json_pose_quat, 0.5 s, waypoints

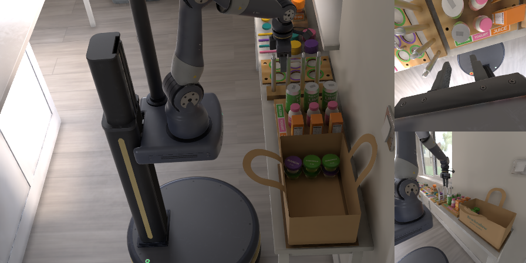R 402 153 239, 0 -1 -100, 0 -100 1, 40. Base. Camera 257 -1338 1468, -9 69 -72, 99 2 -11
{"arm": {"position": [0.402, 0.153, 0.239], "rotation": [0.007, 1.000, -0.001, 0.002], "gripper": 0.040}, "base": [0.000, 0.000, 0.000]}

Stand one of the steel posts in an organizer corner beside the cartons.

{"arm": {"position": [0.379, 0.254, 0.244], "rotation": [0.004, 1.000, -0.001, 0.000], "gripper": 0.037}}
